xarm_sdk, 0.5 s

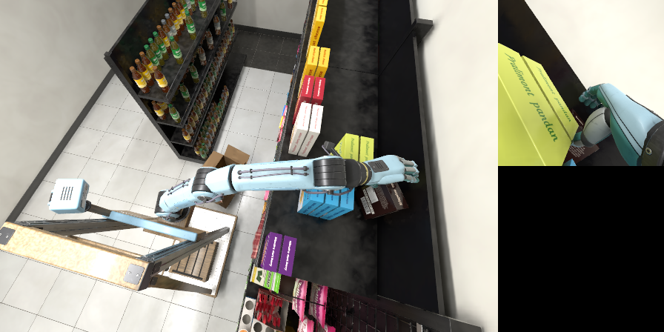R 346 -843 1781, 4 -64 -77, 48 -66 57, 70, tips 15 4 124, 21 90 125, 4 89 125, -12 90 122, -28 92 108. Camera 46 -499 2352, 38 10 -92, 24 -97 -1
arm.set_servo_cartesian([346.3, -842.8, 1780.6, 143.2, 16.2, 24.1])
arm.set_gripper_position(622)
arm.move_thumb(15.2, 4.3, 124.3)
arm.move_index(21.0, 89.6, 125.3)
arm.move_middle(3.8, 89.5, 125.4)
arm.move_ring(-12.3, 89.7, 121.9)
arm.move_little(-27.6, 91.6, 108.4)

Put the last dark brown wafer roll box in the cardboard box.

arm.set_servo_cartesian([343.2, -844.1, 1766.9, 145.5, 16.3, 23.7])
arm.set_gripper_position(624)
arm.move_thumb(15.2, 4.2, 124.3)
arm.move_index(20.9, 89.4, 125.3)
arm.move_middle(3.9, 89.3, 125.4)
arm.move_ring(-12.3, 89.6, 121.9)
arm.move_little(-27.6, 91.7, 108.4)
